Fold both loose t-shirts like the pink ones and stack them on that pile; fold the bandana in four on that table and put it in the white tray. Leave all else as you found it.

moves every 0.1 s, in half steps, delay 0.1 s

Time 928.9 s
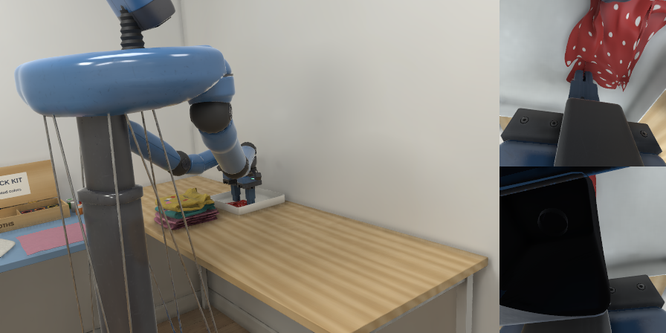C513 R492646720500600501581500558002e481585641 L476646742500600499419499442002e425588680

hold
R499502498 L498502501
R497506499 L497506499
R497508499 L499508498
R497508499 L499508498
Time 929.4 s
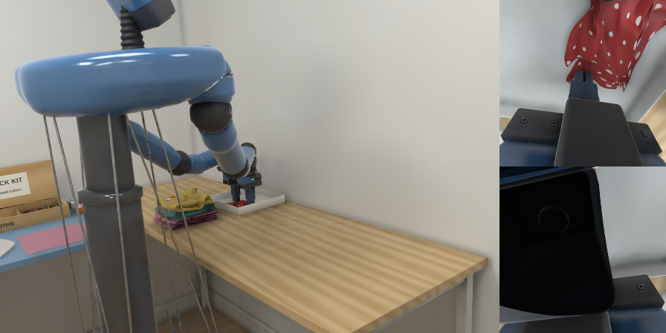C513 R491647720500600501581500558002e481585641 L475647742500600499419499442002e425588680

hold
R499508498498500501500
L500510500
R500510500
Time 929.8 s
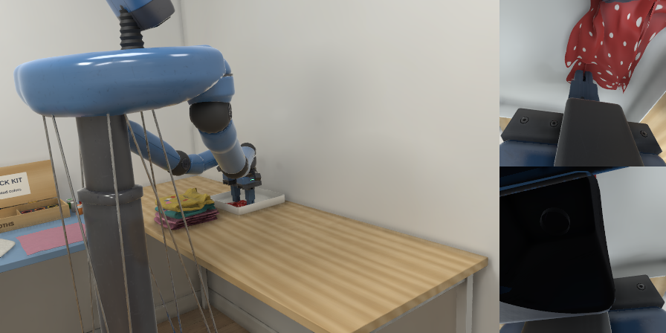C513 R491647720500600501581499558002e481585641 L475647742500600500419500442002e425588680

hold
hold
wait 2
R500508500498500501510 L500508500500500500510
R500510500498500501506 L500508500500500500506
